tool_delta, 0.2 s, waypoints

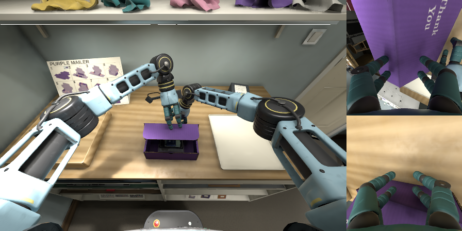R 8 548 437, -34 94 1, 94 34 -3, 34, tips 18 -25 131, 19 26 131, -19 26 131, -19 -25 131. L 8 405 323, 23 88 -42, 2 42 91, 61, tips 19 38 131, 19 -39 131, -19 -38 131, -19 38 131. Base. Head 0 49. Camera 610, 0 75 66, 100 0 0

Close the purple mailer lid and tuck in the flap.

R495500500500500500500i500500500m500499501r500500500 L502495507491500502499i500501500m500500500r500499500 B500500500 E500499
